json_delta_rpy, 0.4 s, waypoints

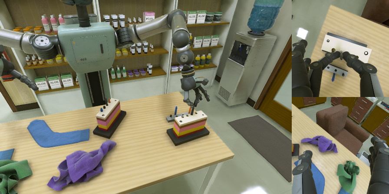R 479 -336 1163, 82 29 -50, 50 -79 36, 126, tips 0 -75 145, 23 74 147, 0 74 147, -23 74 147. L 657 374 991, 40 11 -91, 18 -98 -4, 2, tips 0 13 145, 23 -78 145, 0 -7 147, -23 -77 145. Base. Camera 1118 -110 1481, -73 35 -58, 43 91 1

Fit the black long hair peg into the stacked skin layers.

{"right": {"position": {"x": -0.7, "y": -0.5, "z": 0.0}, "rotation": {"roll": 0.0, "pitch": -0.1, "yaw": 0.0}}, "left": {"position": {"x": 0.0, "y": 0.0, "z": -36.0}, "rotation": {"roll": -0.1, "pitch": -0.1, "yaw": 0.0}, "grip": 0.00, "thumb": {"thumb_x": 0.0, "thumb_y": -8.2, "thumb_z": -3.0}, "index": {"index_x": 0.0, "index_y": 0.1, "index_z": 0.1}, "middle": {"middle_x": 0.0, "middle_y": 12.2, "middle_z": -6.4}, "ring": {"ring_x": 0.0, "ring_y": -0.1, "ring_z": -0.1}}, "base": {"forward": 0.0, "left": 0.1, "turn_left": 0.0}}
